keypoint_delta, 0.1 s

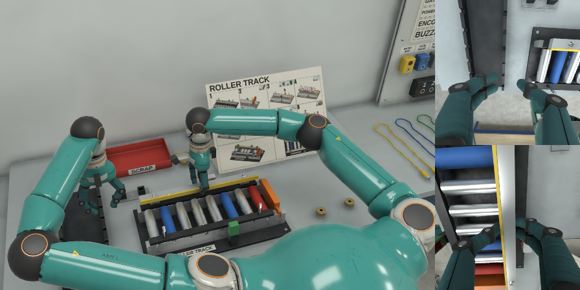R -46 903 950, -1 100 0, -31 0 95, 19, tips 0 -18 145, 12 18 146, -12 18 146. L -289 830 801, 0 100 0, 95 0 31, 31, tips 0 25 145, 12 -24 147, -12 -24 147. Base. Camera 1003, 0 62 78, 100 0 0

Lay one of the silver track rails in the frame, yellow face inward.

R500507500495499514505499486t500521491i500484494m500483494 L500500500504499501496499499t500500500i500500500m500500500 B500500500
